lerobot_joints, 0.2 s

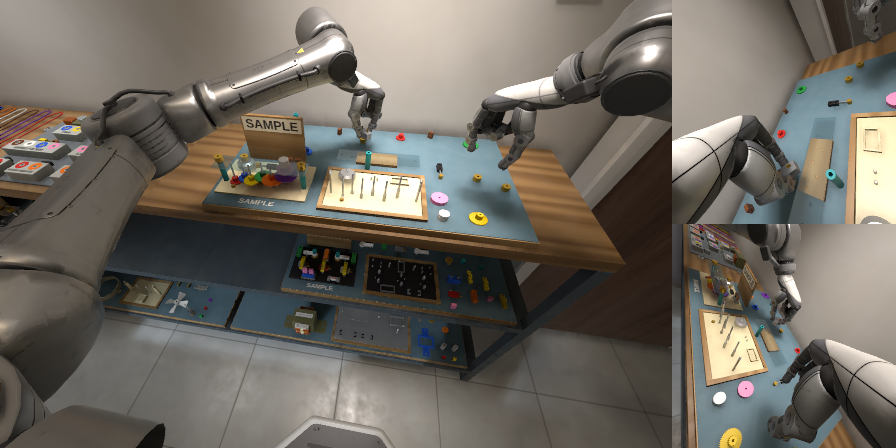R joints 73 72 -53 122 84 -66 30, 616 -194 1008, 0 0 -100, 77 64 0, 33, tips 13 17 134, 16 85 136, 7 47 80, -11 44 71. L joints 78 39 -56 86 74 -68 16, 761 44 954, 0 1 -100, -70 71 1, 3, tips 17 -38 133, 17 -66 135, 7 -49 68, -11 -47 60. Torso joints 597. Base. Camera 135 12 1295, 67 11 -74, 16 -99 0
{"right_j1.pos": 72.9, "right_j2.pos": 72.1, "right_j3.pos": -52.8, "right_j4.pos": 122.3, "right_j5.pos": 83.6, "right_j6.pos": -66.0, "right_j7.pos": 29.6, "right_grip.pos": 32, "right_thumb_x.pos": 13.0, "right_thumb_y.pos": 16.7, "right_thumb_z.pos": 133.9, "right_index_x.pos": 15.9, "right_index_y.pos": 84.8, "right_index_z.pos": 135.6, "right_middle_x.pos": 6.9, "right_middle_y.pos": 47.3, "right_middle_z.pos": 80.4, "right_ring_x.pos": -10.6, "right_ring_y.pos": 43.7, "right_ring_z.pos": 71.1, "left_j1.pos": 77.8, "left_j2.pos": 39.0, "left_j3.pos": -56.1, "left_j4.pos": 86.4, "left_j5.pos": 74.3, "left_j6.pos": -67.5, "left_j7.pos": 16.2, "left_grip.pos": 3, "left_thumb_x.pos": 16.6, "left_thumb_y.pos": -38.3, "left_thumb_z.pos": 133.1, "left_index_x.pos": 16.8, "left_index_y.pos": -65.7, "left_index_z.pos": 134.7, "left_middle_x.pos": 7.2, "left_middle_y.pos": -48.7, "left_middle_z.pos": 67.6, "left_ring_x.pos": -10.8, "left_ring_y.pos": -47.1, "left_ring_z.pos": 59.9, "t1.pos": 597.4, "forward.pos": 0.0, "left.pos": 0.0, "turn_left.pos": 0.0}

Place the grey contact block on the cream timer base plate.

{"right_j1.pos": 72.8, "right_j2.pos": 72.1, "right_j3.pos": -52.8, "right_j4.pos": 122.3, "right_j5.pos": 83.4, "right_j6.pos": -65.9, "right_j7.pos": 29.6, "right_grip.pos": 32, "right_thumb_x.pos": 13.0, "right_thumb_y.pos": 16.3, "right_thumb_z.pos": 133.8, "right_index_x.pos": 16.0, "right_index_y.pos": 85.0, "right_index_z.pos": 135.7, "right_middle_x.pos": 6.9, "right_middle_y.pos": 47.3, "right_middle_z.pos": 80.5, "right_ring_x.pos": -10.6, "right_ring_y.pos": 43.9, "right_ring_z.pos": 70.9, "left_j1.pos": 77.9, "left_j2.pos": 39.0, "left_j3.pos": -58.7, "left_j4.pos": 93.3, "left_j5.pos": 66.3, "left_j6.pos": -69.8, "left_j7.pos": 33.3, "left_grip.pos": 0, "left_thumb_x.pos": 16.6, "left_thumb_y.pos": -48.2, "left_thumb_z.pos": 130.0, "left_index_x.pos": 17.9, "left_index_y.pos": -55.8, "left_index_z.pos": 131.7, "left_middle_x.pos": 7.2, "left_middle_y.pos": -48.0, "left_middle_z.pos": 67.8, "left_ring_x.pos": -10.7, "left_ring_y.pos": -47.2, "left_ring_z.pos": 59.9, "t1.pos": 598.7, "forward.pos": 0.1, "left.pos": -0.1, "turn_left.pos": 0.0}
